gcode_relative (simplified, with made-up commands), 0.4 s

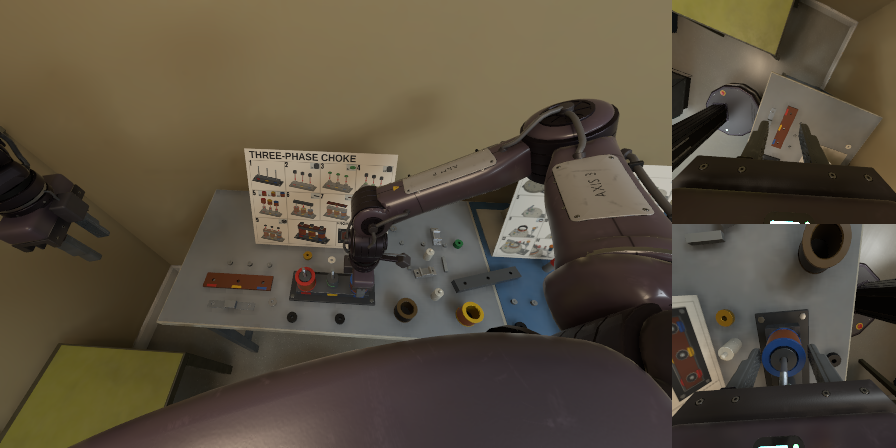R 361 -141 70, 0 -1 -100, -96 29 0, 63. L 456 356 313, 0 0 -100, 100 -1 0, 41. Base. Camera 126 -16 709, 55 -14 -82, -24 -97 0

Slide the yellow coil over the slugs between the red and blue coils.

T1 G91 G1 X0.7 Y-3.2 Z66.7 A0.3 B-0.1 C0.3 S66.0
